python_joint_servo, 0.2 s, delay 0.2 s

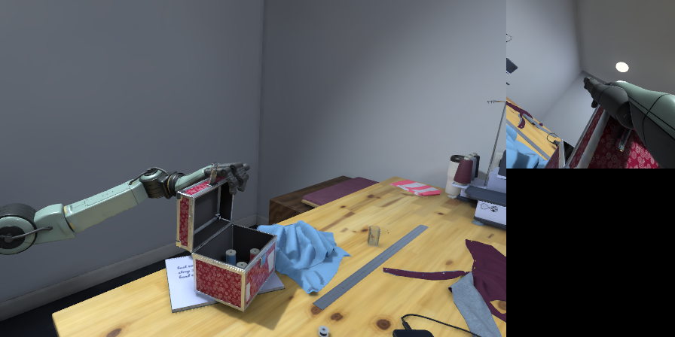R joints 57 44 63 -87 -56 74, 342 -793 185, -35 -80 -49, -20 -45 87, 0, tips 79 114 95, 30 97 126, 6 101 133, -18 94 127. Torso joints 432. Camera -379 -867 484, 96 5 -28, 6 -100 3
arm.servo_j([1.003, 0.776, 1.103, -1.520, -0.969, 1.286])
arm.gripper.move(0.000)
arm.move_thumb(0.079, 0.114, 0.095)
arm.move_index(0.030, 0.097, 0.126)
arm.move_middle(0.006, 0.101, 0.133)
arm.move_ring(-0.018, 0.094, 0.127)
torso.move(0.432)

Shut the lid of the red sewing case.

arm.servo_j([1.057, 0.863, 1.131, -1.087, -1.044, 0.956])
arm.move_ring(-0.018, 0.095, 0.128)
